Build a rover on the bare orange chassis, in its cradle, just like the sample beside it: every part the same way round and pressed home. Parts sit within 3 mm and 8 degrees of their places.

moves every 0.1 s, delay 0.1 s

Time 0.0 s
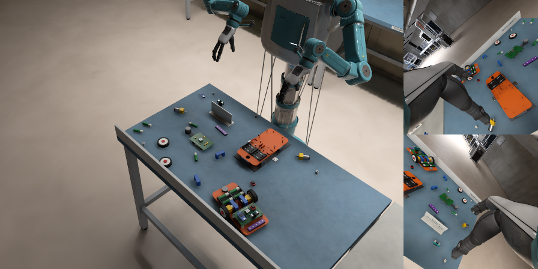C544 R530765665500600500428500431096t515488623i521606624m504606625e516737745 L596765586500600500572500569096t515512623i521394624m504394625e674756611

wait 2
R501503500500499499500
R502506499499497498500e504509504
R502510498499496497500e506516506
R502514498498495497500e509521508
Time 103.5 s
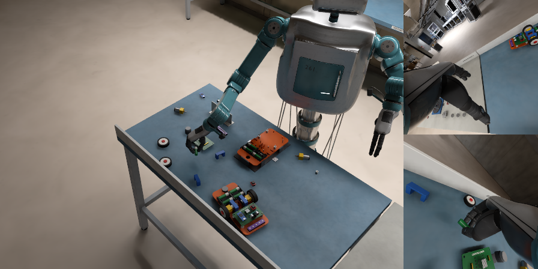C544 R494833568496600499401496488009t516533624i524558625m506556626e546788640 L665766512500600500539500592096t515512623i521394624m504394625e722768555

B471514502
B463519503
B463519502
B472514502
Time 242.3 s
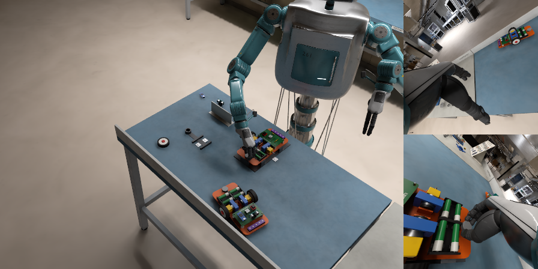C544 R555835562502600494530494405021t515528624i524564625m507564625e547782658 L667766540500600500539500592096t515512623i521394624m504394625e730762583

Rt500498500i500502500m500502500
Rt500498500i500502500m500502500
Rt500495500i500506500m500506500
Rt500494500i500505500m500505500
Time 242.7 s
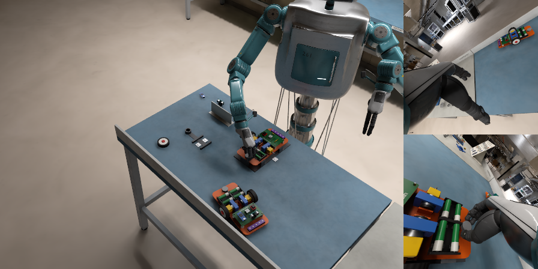C544 R555835562502600494530494405026t515526624i524567625m506567625e547782658 L667766540500600500539500592096t515512623i521394624m504394625e730762583

hold
Rt500496500
hold
R500495500
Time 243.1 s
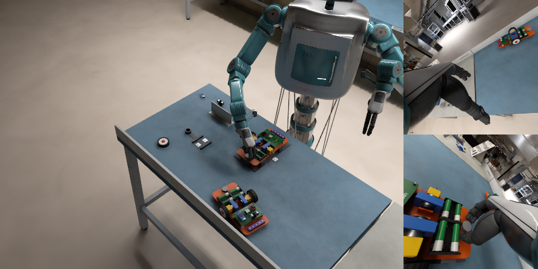C544 R555835562502600494530494405036t515521624i524571625m507572625e547782658 L667766540500600500539500592096t515512623i521394624m504394625e730762583

R500491500t500502500i500497500m500497500
R500492500t500509500i500492500m500492500
Rt500512500i500488500m500488500
Rt500512500i500488500m500488500
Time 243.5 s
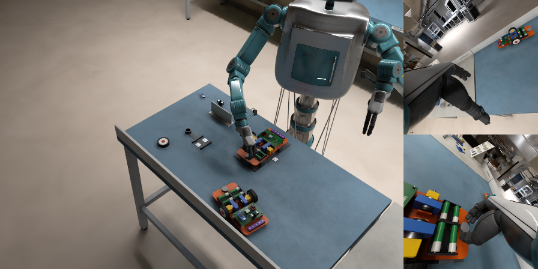C544 R555832562502600494530494405032t515522624i524569625m507569625e547781658 L667765540500600500539500592096t515512623i521394624m504394625e730762583

Rt500511500i500495500m500495500
Rt500503500i500496500m500496500
Rt500503500
Rt500501499i499497499m500498499
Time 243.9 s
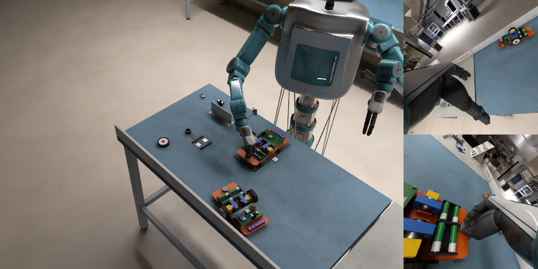C544 R555832562502600494530494405009t515535624i524559626m507559625e547781658 L667766540500600500539500592096t515512623i521394624m504394625e730762583

Rt501508497i499495498m500495498
Rt500501500i500499500m500499500
Rt501506498i499497499m500497499
Rt501510497i499495499m499495498
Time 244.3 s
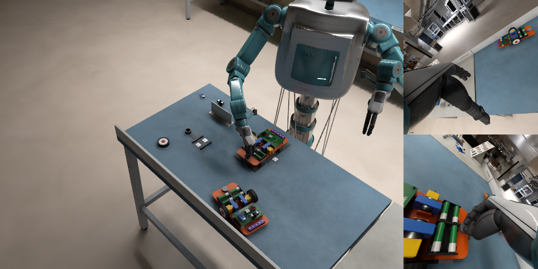C544 R555832562502600494530494405000t516539623i524554624m507555624e547781658 L667765540500600500539500592096t515512623i521394624m504394625e730762583

Rt501514495i498493498m499493497
R502501501t499495502i501503501m500502501
R503502502m501505502
R502504502
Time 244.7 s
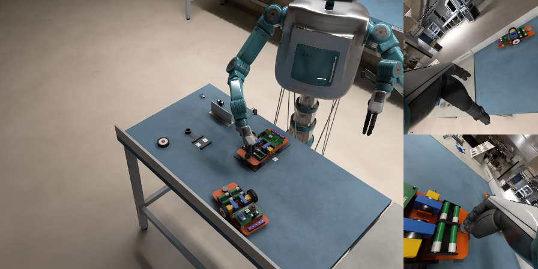C544 R555832562502600494530494405000t516544622i523553625m506552623e547782658 L667766540500600500539500592096t515512623i521394624m504394625e730762583

R501506501
R500509501
R500512501t500496501m500502501
hold
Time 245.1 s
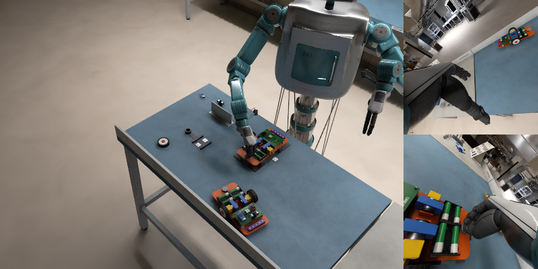C544 R556833562502600494530493405001t515539623i524556625m507555624e547782658 L667765540500600500539500592096t515512623i521394624m504394625e730762583

R500512502t500495502m500503502
hold
Rt500498501i500499500m500499500
R500511502t501503499i499497499m500497498
R501506502t501505499i499496499m500496498
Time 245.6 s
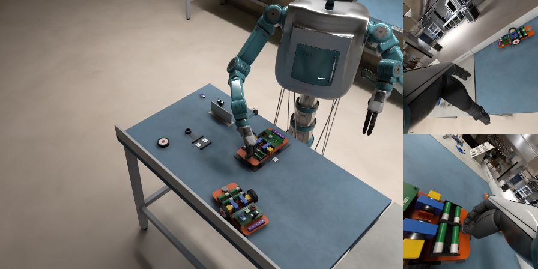C544 R556833562502600494530493405001t515540623i524556625m507556625e547782658 L667765540500600500539500592096t515512623i521394624m504394625e730762583

R501500502501499500500t501503499i499498499
R500492502500497500500t500495502i501503501m500502501
R499485504500494500500t500490502i501506501m500506501
R496481515500488500500t500486502i501511501m500511502
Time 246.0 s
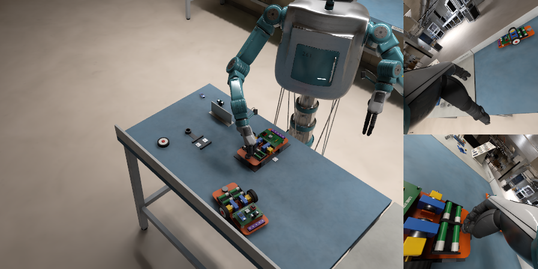C544 R556832563502600495532495405000t515542623i523554625m507554624e546782659 L667766540500600500539500592096t515512623i521394624m504394625e730762583

R492482526500483500500t500487501i500512501m500512501
R490486533500481499500i500509500
R489490535500480499500
R489493536500480500500
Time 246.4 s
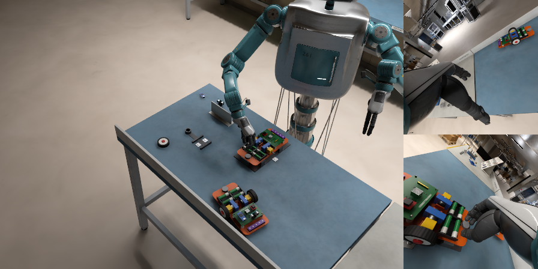C544 R553824572503600495552494414024t515527625i524566626m507566626e539779665 L667765540500600500539500592096t515512623i521394624m504394625e730762583

R489495537501480500500
R489496537501480499500
R489496537501480499500
R490497537501479500500
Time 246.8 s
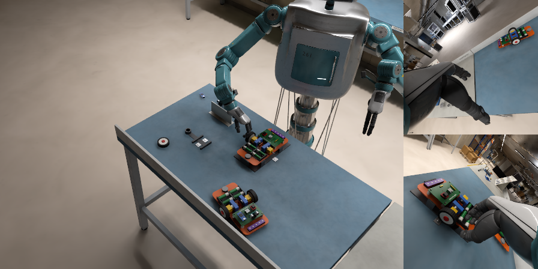C544 R548822588504600496574494433027t515526625i524568625m507567626e533775674 L667765540500600500539500592096t515512623i521394624m504394625e730762583

R489497537501479500500
R489497537501480500500
R489497537500480500500
R489497538500480500500
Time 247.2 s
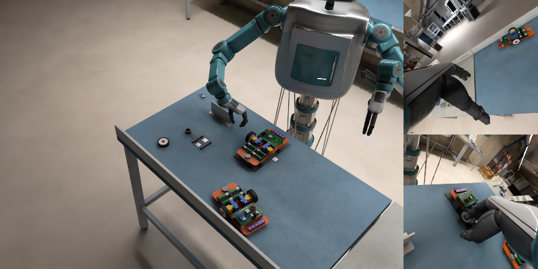C544 R544820604505600498591495458027t515526625i524568625m507568626e528772681 L667766540500600500539500592096t515512623i521394624m504394625e730762583

R489497537501480500500
R489497536501480500500
R490498537501480500500
R490497537501480500500
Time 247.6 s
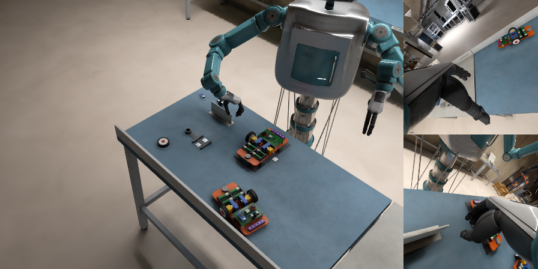C544 R539819620505600499599495487027t515526625i524568625m507568626e525767688 L667765540500600500539500592096t515512623i521394624m504394625e730762583

R489497537501481500500
R489498536501481500500
R489499537501480500500
R490499537500480500500
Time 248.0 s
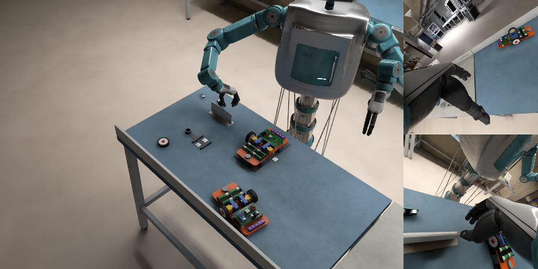C544 R535818636505600501599495515027t515526625i524568625m507568626e522762696 L667765540500600500539500592096t515512623i521394624m504394625e730762583

R490500537500480500500
R490502537501480500500
R489505536501480500500
R490509535500481500500
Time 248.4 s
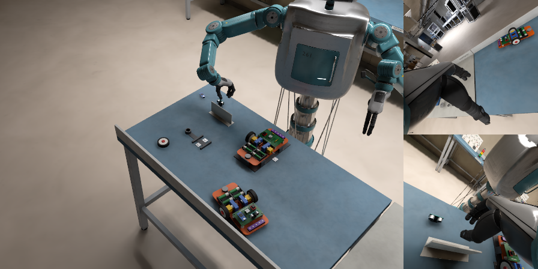C544 R531818652504600502590495544027t515526625i524568625m507568626e520756703 L667765540500600500539500592096t515512623i521394624m504394625e730762583

R491513533500481500500
R493521524500483501500
R495527514500486501500
R498524506501492500500
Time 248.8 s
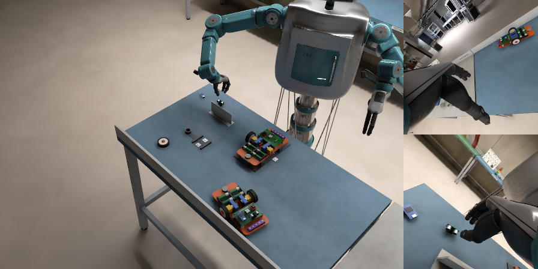C544 R527824665503600503574496567027t515526625i524568625m507568626e520752708 L667765540500600500539500592096t515512623i521394624m504394625e730762583

R500516502
R500508500
hold
hold
